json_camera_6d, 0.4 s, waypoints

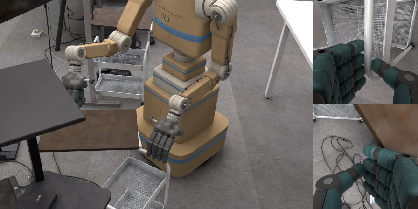R -394 25 1808, -6 99 10, -49 6 -87, 0, tips 0 -13 180, 43 6 183, 14 6 183, -14 6 183, -43 6 183. L 10 242 1829, -36 93 0, 34 13 93, 9, tips 0 24 180, 43 -12 184, 14 -12 184, -14 -12 184, -43 -12 184. Camera 1737, 5 -79 -61
{"right": {"position": [-0.394, 0.025, 1.808], "rotation": [0.867, 0.104, -0.487, -0.494, 0.060, -0.867], "gripper": 0.000, "thumb": [0.000, -0.013, 0.180], "index": [0.043, 0.006, 0.183], "middle": [0.014, 0.006, 0.183], "ring": [-0.014, 0.006, 0.183], "little": [-0.043, 0.006, 0.183]}, "left": {"position": [0.010, 0.242, 1.829], "rotation": [-0.869, -0.337, 0.363, 0.337, 0.134, 0.932], "gripper": 0.009, "thumb": [0.000, 0.024, 0.180], "index": [0.043, -0.012, 0.184], "middle": [0.014, -0.012, 0.184], "ring": [-0.014, -0.012, 0.184], "little": [-0.043, -0.012, 0.184]}}

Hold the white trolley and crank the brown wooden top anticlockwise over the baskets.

{"right": {"position": [-0.376, 0.074, 1.749], "rotation": [0.836, 0.076, -0.544, -0.546, 0.016, -0.837], "gripper": 0.001, "thumb": [0.000, -0.012, 0.179], "index": [0.043, 0.006, 0.183], "middle": [0.014, 0.006, 0.183], "ring": [-0.014, 0.006, 0.183], "little": [-0.043, 0.006, 0.183]}, "left": {"position": [0.009, 0.242, 1.829], "rotation": [-0.866, -0.336, 0.369, 0.344, 0.135, 0.929], "gripper": 0.000, "thumb": [0.000, 0.012, 0.176], "index": [0.043, -0.006, 0.182], "middle": [0.014, -0.006, 0.182], "ring": [-0.014, -0.006, 0.182], "little": [-0.043, -0.006, 0.182]}}
